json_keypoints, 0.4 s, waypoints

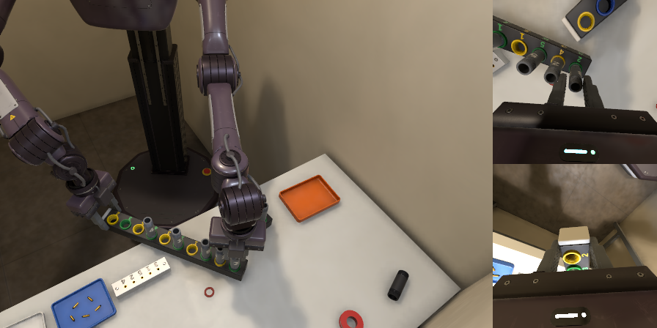R 550 -1 31, 8 23 -97, -94 34 0, 45. L 671 323 99, 0 0 -100, 5 100 0, 26. Camera 1006 301 820, -64 5 -77, -1 100 7
{"right": {"points": [540.4, -28.1, 147.1, 580.3, -11.9, 30.6, 519.2, 9.8, 30.7]}, "left": {"points": [671.4, 323.8, 218.7, 672.2, 346.1, 98.5, 670.2, 300.3, 98.8]}}

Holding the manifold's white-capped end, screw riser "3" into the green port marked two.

{"right": {"points": [540.6, -28.6, 147.1, 575.7, -10.5, 30.6, 524.2, 8.0, 30.8]}, "left": {"points": [672.6, 323.6, 219.0, 654.8, 338.2, 99.0, 689.7, 308.6, 98.9]}}
